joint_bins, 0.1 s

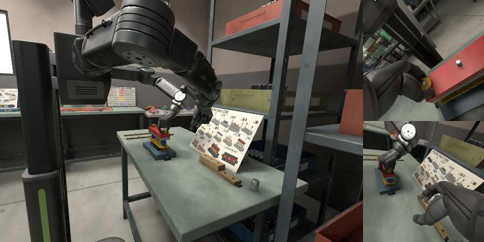R joints 106 82 -122 117 113 -40 -9, 423 -260 230, -21 31 -93, 82 57 0, 40, tips 12 13 105, 20 65 106, 5 66 106, -8 34 55, -17 33 50. L joints 90 11 -118 79 132 -79 -121, 411 16 146, -1 0 -100, 100 8 -1, 22, tips 20 -21 104, 19 -58 105, 4 -54 104, -8 -36 47, -18 -35 43. Torso joints 824. Base. Camera 43 -835 372, 48 86 -18, 88 -48 4

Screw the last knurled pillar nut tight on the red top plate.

128 128 128 128 127 128 129 127 128 128 128 128 128 128 128 128 128 128 128 128 128 128 128 124 138 135 133 127 136 147 24 127 128 128 128 128 128 128 128 128 128 128 128 128 128 128 128 128 128 128
